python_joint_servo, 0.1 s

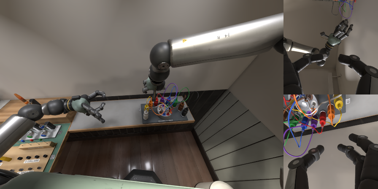R joints 121 15 -110 112 -71 -7 96, 568 -29 1113, 51 0 -86, 0 100 0, 30, tips 0 -24 145, 23 47 147, 0 23 147, -23 44 146. L joints -20 61 17 120 -38 48 -40, 430 216 1145, 23 -97 5, 97 23 4, 30, tips 0 25 129, 23 -101 131, 0 -23 130, -23 -100 132. Torso joints 785. Base. Camera 134 11 1513, 69 6 -72, 8 -100 0
right.servo_j([2.118, 0.260, -1.927, 1.949, -1.237, -0.126, 1.668])
right.gripper.move(0.030)
right.move_thumb(0.000, -0.024, 0.145)
right.move_index(0.023, 0.047, 0.147)
right.move_middle(0.000, 0.023, 0.147)
right.move_ring(-0.023, 0.044, 0.146)
left.servo_j([-0.354, 1.063, 0.301, 2.097, -0.658, 0.840, -0.692])
left.gripper.move(0.030)
left.move_thumb(0.000, 0.025, 0.129)
left.move_index(0.023, -0.101, 0.131)
left.move_middle(0.000, -0.023, 0.130)
left.move_ring(-0.023, -0.100, 0.132)
torso.move(0.785)
base.move(0.000, 0.000, 0.000)

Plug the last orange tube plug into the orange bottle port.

right.servo_j([2.188, 0.454, -1.932, 2.104, -1.176, -0.104, 1.485])
right.move_index(0.023, 0.048, 0.147)
right.move_middle(0.000, 0.023, 0.146)
left.servo_j([-0.350, 1.063, 0.299, 2.099, -0.658, 0.835, -0.689])
left.move_index(0.023, -0.103, 0.129)
left.move_ring(-0.023, -0.104, 0.128)
